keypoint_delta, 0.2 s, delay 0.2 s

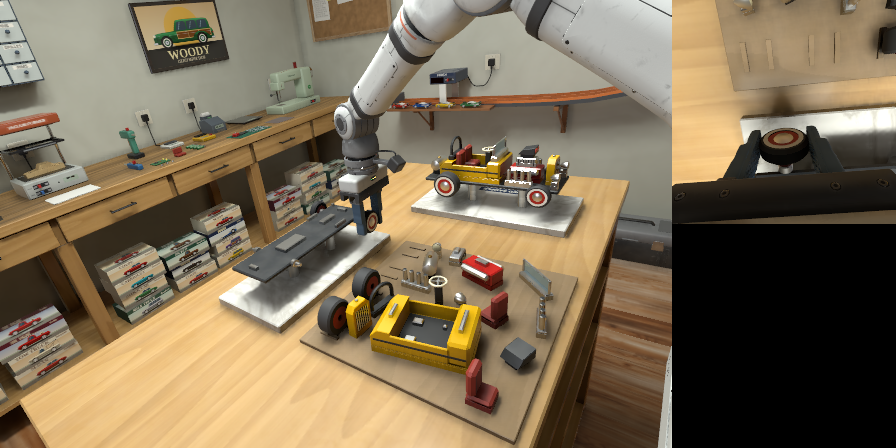R 15 378 764, 0 100 -1, -63 -1 -78, 49. Camera 451, -7 43 90, 99 15 0

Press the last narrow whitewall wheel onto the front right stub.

R499501501493500493505500509
